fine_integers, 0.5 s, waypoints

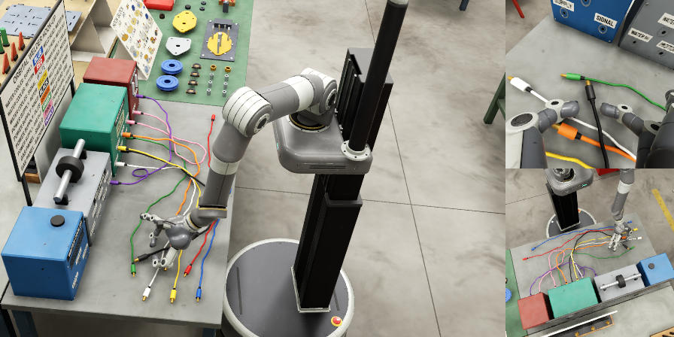R 555 251 37, 67 1 -75, 17 -98 14, 32, tips 0 -29 158, 30 124 157, 0 27 160, -30 125 157. Base. Camera 465 1417 1490, -13 -73 -67, -99 8 9
55450,25080,3678,28578,3236,10924,3226,0,-2876,15805,3035,12449,15651,0,2680,15992,-3034,12523,15653,0,0,0

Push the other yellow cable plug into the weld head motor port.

57930,24866,911,28366,1930,10720,1743,0,-2106,15810,3034,12454,15644,0,1671,15992,-3034,12517,15659,6,0,1
